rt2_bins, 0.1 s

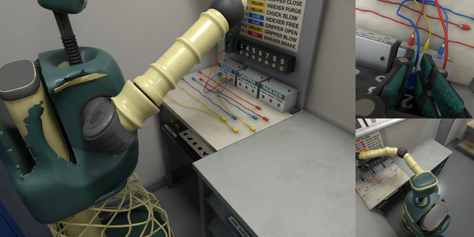R 830 185 1079, -1 0 -100, -2 100 0, 12. Base. Camera -24 -911 1585, 35 75 -56, 88 -47 -9

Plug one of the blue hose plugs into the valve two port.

0 128 128 128 128 128 128 254 128 128 128
